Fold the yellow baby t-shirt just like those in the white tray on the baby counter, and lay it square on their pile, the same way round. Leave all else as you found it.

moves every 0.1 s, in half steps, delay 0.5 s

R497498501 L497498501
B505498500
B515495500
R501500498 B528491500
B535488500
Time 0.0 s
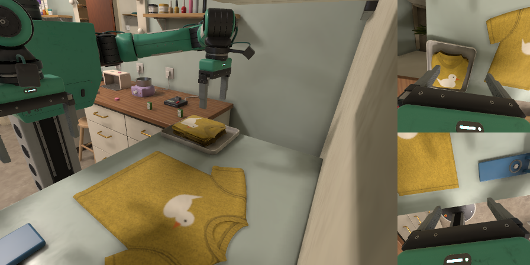C526 R428559342500600500444500417110e355515286 L516553409500600500445500417110e505510501

B533489500
B521493500
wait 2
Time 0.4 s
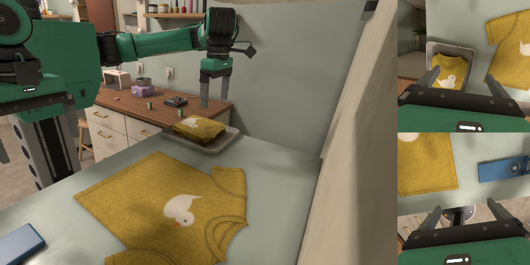C526 R430558340500600500444500417110e356515284 L518553407500600500445500417110e507510499

hold
hold
hold
hold
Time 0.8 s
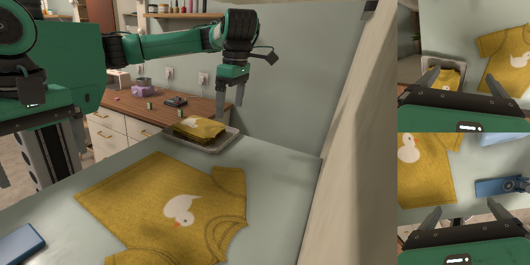C526 R439560328499600501444500417110e365515274 L527554395499600501445500417110e515510488

hold
hold
hold
hold
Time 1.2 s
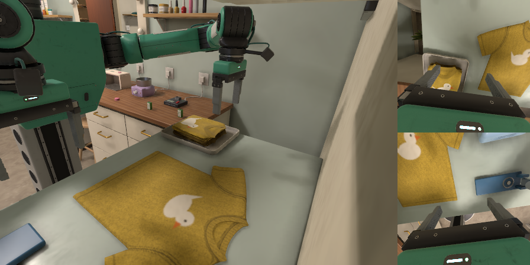C526 R437559330499600500444500417110e364515274 L525553397499600500445500417110e514510489

R506504511500500500496 L499506488500500500496
R511510525500500500491 L500512476500500500491
R517514536 L500516465
R521516542500502500493 L501520459500502500493
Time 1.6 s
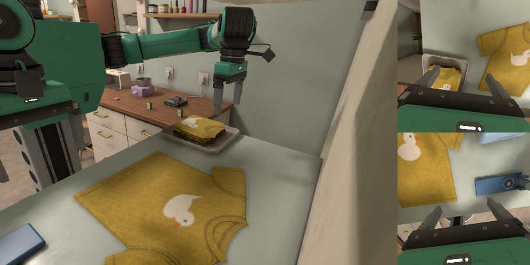C526 R437559330499600500444500417110e364515274 L525553397499600500445500417110e515510489

R524518550 L500524452
R528522556500500500492 L499528447498502499492
R530524560500500500500 L500530441
R532526565501502498491e567508526 L500532436501502498491
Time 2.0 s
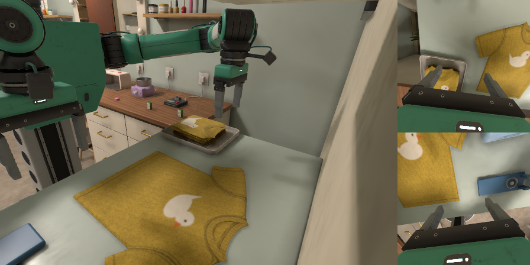C526 R439560333499600500444500417101e367515274 L525555393499600500445500417101e515510486

R533528567e569504531 L501532433
R535528570501502498491e575508538 L500534432498502499491
R536528571 L500536430498502499500
R536528571500502500492 L500534430498502499492
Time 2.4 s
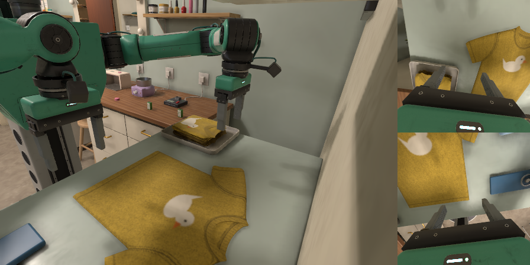C526 R445565343499600500443500418086e378516277 L526561383499600500444499417086e516513477

R533526567 L501534433e486516428
R532526565501500498493 L501530435499502497493
R531524562501500498500 L500528436
R529522559501502498495 L499526443500502500495
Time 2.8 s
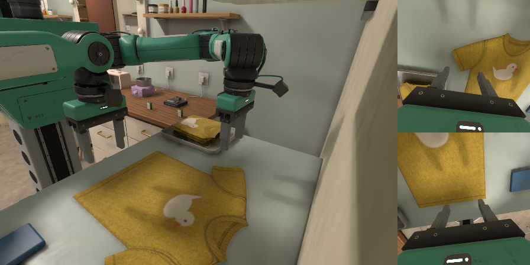C526 R453571357500600500442500418068e393518283 L526568368499600500443500418068e515516463

R527520553 L500526450
R524518545500500500496 L500522456498500499496
R518514539 L499518462499500497500
R513510530 L500514471
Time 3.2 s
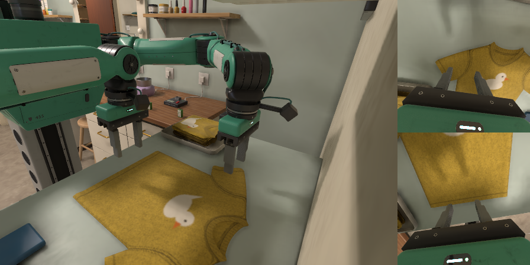C526 R460577371499600500442500419053e408521292 L527575354500600500442500419053e513519448

R507506518 L498506484
L498500495
hold
hold
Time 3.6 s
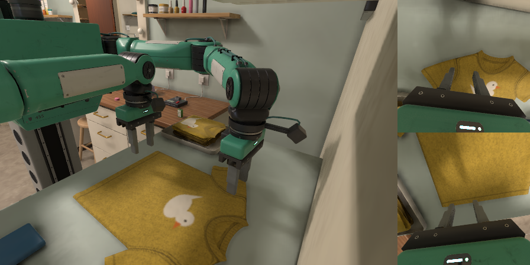C526 R466581381499600500441500419044e418524301 L527581344499600500441500419044e509522436

hold
hold
R496496500 L497496503
hold
hold
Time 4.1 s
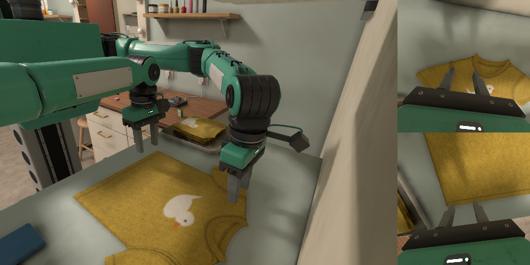C526 R468583384500600500441500419044e421525304 L527582340500600500441500419044e507524432

hold
R499504502 L497504501
R499510502 L497510501
R497518501 L497516501
R497522501 L499518502
R497524501 L499522502e497508492
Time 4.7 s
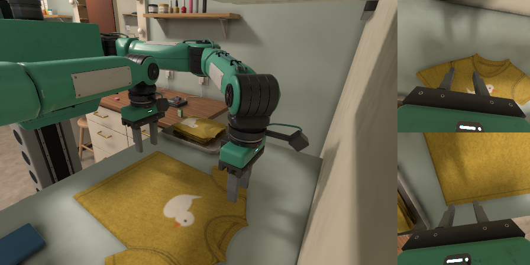C526 R467582384500600500441500419044e421524304 L527582341500600500441500419044e507524432

R498526499 L499524502
R498524499 L497522501
R497524501 L497522501
R499518502 L498516499
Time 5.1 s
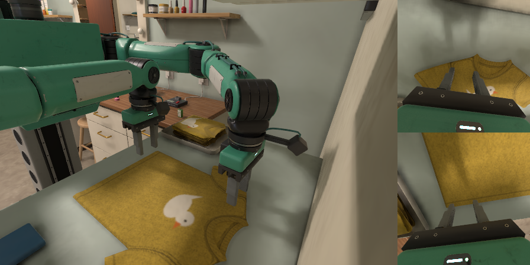C526 R467585384500600500441500419044e421526304 L527585341500600500441500419044e507525432

R499514502 L499512502
L497506501
R497502501
hold
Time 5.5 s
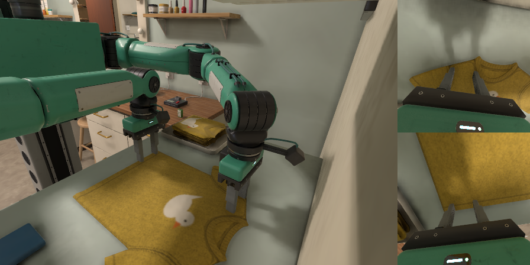C526 R467590384499600500441500419044e421529304 L527590341500600500441500419044e507527432

hold
R498500499
R500504500
hold
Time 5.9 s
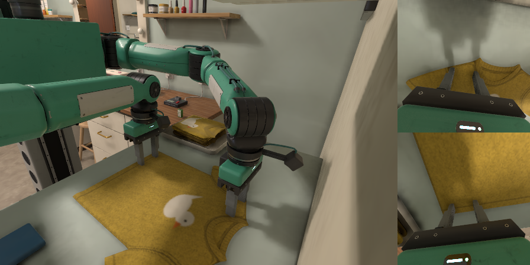C526 R467593384500600500441500419044e421530304 L527592341500600500441500419044e507528432

hold
L499500502
hold
hold
R498500499498502499490 L497500501500502500490
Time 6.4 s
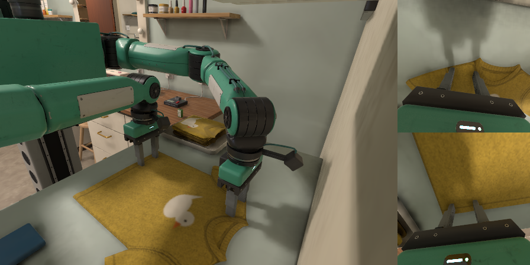C526 R468594384500600500441500419044e421531304 L527592341500600500441500419044e507528432

R498500499498502499490 L497500501500502500490
R497500501500500500500 L499500502500500500500
R499500502500500500504 L499500502500500500504
R499502502500500500497 L499500502500500500497
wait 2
R498500499
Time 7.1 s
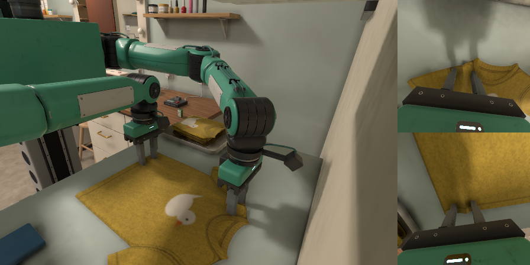C526 R467594384500600500441500420034e421531305 L527592341500600500441500420034e507528432

R498500499500500500492 L497500501500500500492
hold
R497500501500500500503 L499500502501500498503
hold
R497500501500500500490 L497500501500500500490
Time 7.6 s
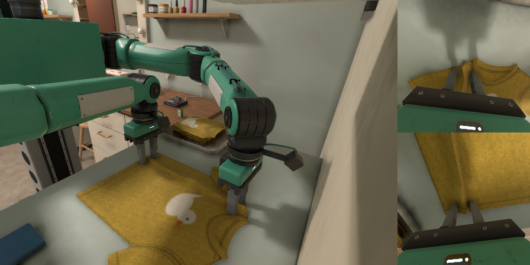C526 R468594384500600500441500419031e421531305 L527592341500600500441500420031e507528432

R499502502500500500490 L497500501500500500490
R499500502500500500490 L497500501500500500497
R497500501500500500504 L499500502500500500504
R498502499500500500497 L499500502500500500492
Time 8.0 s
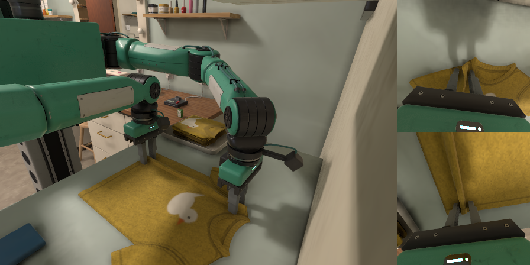C526 R468594384500600500441500419026e421531304 L527592341500600500441500420026e507528432

L499500502500500500490
hold
L497500501500500500504
R499500502500500500494 L497500501500500500497
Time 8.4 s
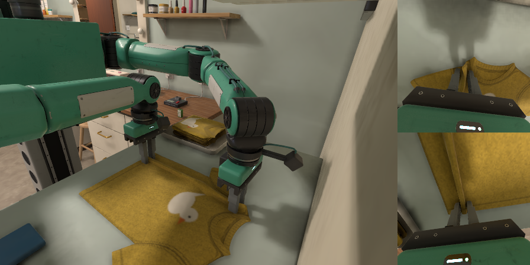C526 R468594384500600500441500419016e421531305 L527592341500600500441500420019e507528432

hold
R497500501500500500503
L499500502501500498503
R499500502500500500495 L499500502501500498495
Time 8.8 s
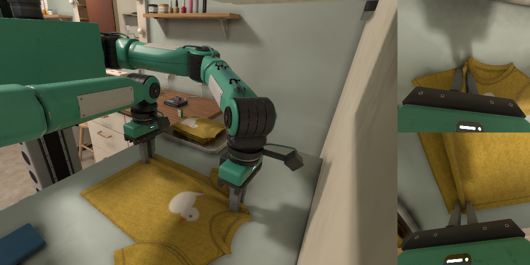C526 R467594384500600500441500419014e421531304 L527592341500600500441500420011e507528432

hold
hold
hold
hold
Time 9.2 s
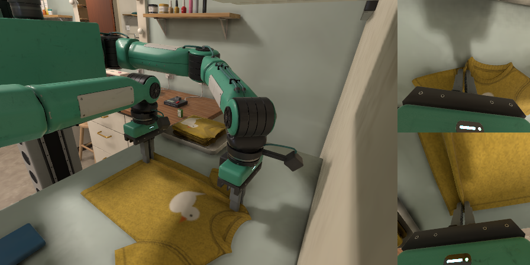C526 R468594384500600500441500419006e421531304 L527592341500600500441500420006e507529432

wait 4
R498494499 L498494499
R496486498 L498486499
R495480498 L497478497
R494474499 L497472497
R492470499 L495468496
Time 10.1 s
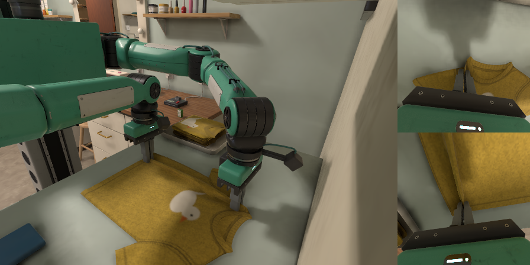C526 R468594384499600500441500419003e421531305 L527592341500600500441500420004e507528432

R493468497 L495466496
R492466494 L494464493
R492464492 L492464492
R491462491 L491462491
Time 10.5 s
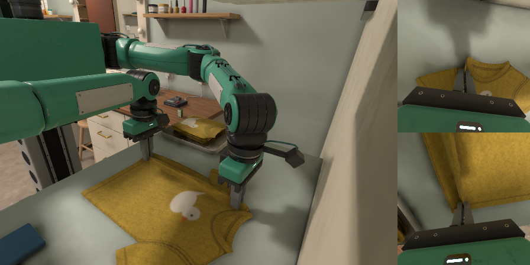C526 R467591384500600500441500419003e421530304 L527590340500600500441500420004e506527431

R489460491 L491458490e490478483
R488458488 L490456487e488474484
R487458485e483474484 L487458485
R487460485 L484460486
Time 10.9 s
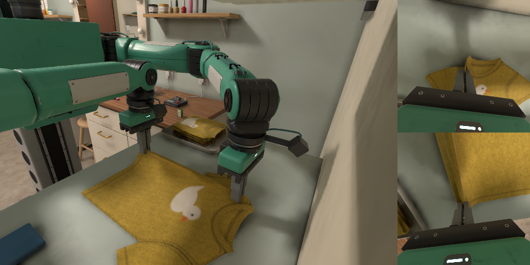C526 R466584383500600500441500419003e420526303 L526583339500600500440500420004e506525430

R487460485 L487458485
R485462485 L487460485
R486462483 L488462484
R486466483 L486466483
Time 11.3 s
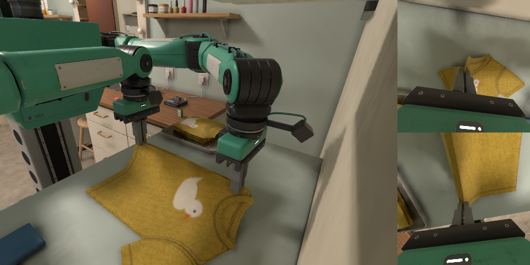C526 R464576380500600500441500419003e417521301 L524575336500600500441500420004e505520428

R485468485 L486466483
R485470485 L485470485
R487472485 L487470485
R488476488 L486476487
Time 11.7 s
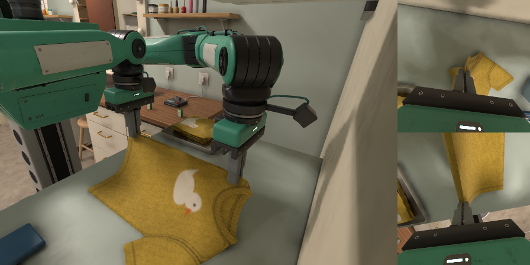C526 R462568377500600500441500419003e414517298 L522567333500600500440500420004e502516425

R490478489 L488476488
R488480488 L487470485
R486484487 L486466483
R492498494 L492498494501500498500 B500500500
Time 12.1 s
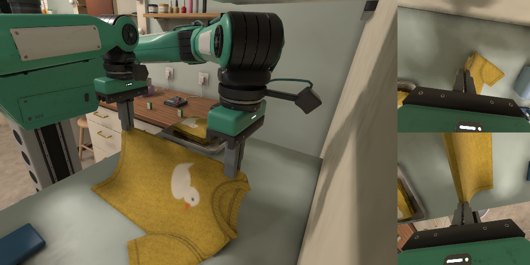C526 R459562373500600500441500419003e410513295 L519560329500600500440500420004e499513421

B500500500
L492496494501500498500
hold
hold
